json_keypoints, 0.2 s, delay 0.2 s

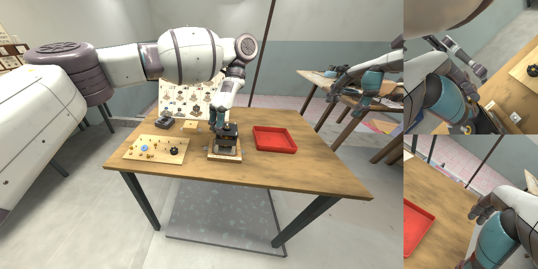R 727 -450 219, -1 0 -100, 100 -5 -1, 90, tips 22 3 153, 34 113 155, 9 113 154. L 667 -26 140, -1 0 -100, 95 -31 -1, 1, tips 22 -47 153, 34 -69 155, 9 -68 154. Base. Head 4 38. Camera 264 6 420, 79 6 -61, 7 -100 0
{"right": {"points": [727.8, -449.6, 339.0, 671.9, -446.9, 219.5, 781.5, -452.6, 218.5], "thumb": [21.6, 2.9, 153.3], "index": [33.9, 113.1, 154.7], "middle": [9.4, 112.9, 154.3]}, "left": {"points": [668.8, -25.6, 260.3, 677.6, -29.3, 140.2, 657.2, -22.7, 140.5], "thumb": [21.8, -46.8, 152.9], "index": [34.2, -68.9, 154.7], "middle": [9.0, -68.5, 153.6]}, "base": [0.0, 0.0, 0.000], "head": [0.075, 0.661]}

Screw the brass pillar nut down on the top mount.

{"right": {"points": [727.6, -448.8, 339.4, 671.5, -446.1, 219.9, 781.6, -451.8, 219.0], "thumb": [21.6, 2.5, 153.2], "index": [33.8, 113.5, 154.7], "middle": [9.4, 113.1, 154.3]}, "left": {"points": [667.5, -25.1, 260.5, 685.0, -29.8, 140.4, 649.7, -18.8, 140.6], "thumb": [21.5, -39.7, 153.0], "index": [33.7, -77.0, 154.7], "middle": [9.0, -77.3, 154.7]}}
